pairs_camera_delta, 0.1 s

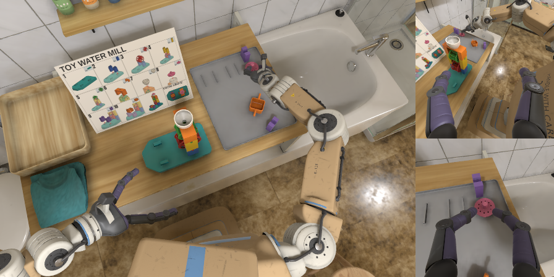R 197 -291 1112, -10 -51 86, 99 -11 5, 28, tips 0 -22 146, 0 22 146. L -136 130 659, 67 -34 66, 70 58 -42, 126, tips 0 75 146, 0 -74 147. Base. Camera 1880, 0 -32 -95

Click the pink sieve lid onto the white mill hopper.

R: position x=-1 y=-6 z=+15 rotation rx=-0.1 ry=+0.4 rz=-0.2 grip=+1 thumb thumb_x=+0 thumb_y=+0 thumb_z=+0 index index_x=+0 index_y=+0 index_z=+0 | L: rotation rx=+0.1 ry=+0.0 rz=+0.0 | base forward=+0 left=+0 turn_left=+0.0
